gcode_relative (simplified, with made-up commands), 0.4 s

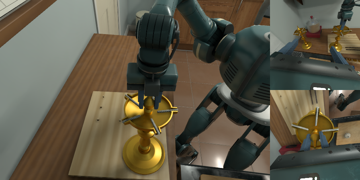R 507 -101 295, -1 -1 -100, -77 64 0, 29. L 385 219 419, 82 -44 -37, -56 -74 -37, 110. Base. Camera 740 126 667, -45 -55 -70, -79 62 1

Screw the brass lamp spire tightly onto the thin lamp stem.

T1 G91 G1 X-0.6 Y0.1 Z-0.1 A-0.1 B-0.1 C-0.1 S43.1
